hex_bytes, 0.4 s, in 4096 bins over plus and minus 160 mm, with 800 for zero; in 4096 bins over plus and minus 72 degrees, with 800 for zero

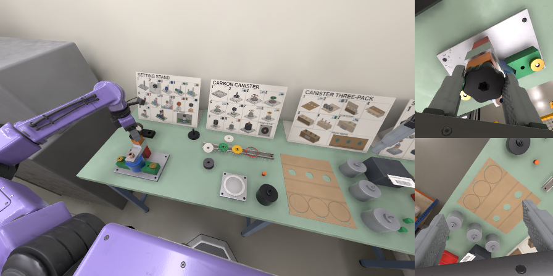R 393 231 134, 0 100 0, -58 0 81, 94. L -330 466 422, 0 100 0, 65 0 -76, 49. Base. Camera 648, 0 76 65, 100 0 0

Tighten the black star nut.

800800800800800800000800800800800800807527800800800
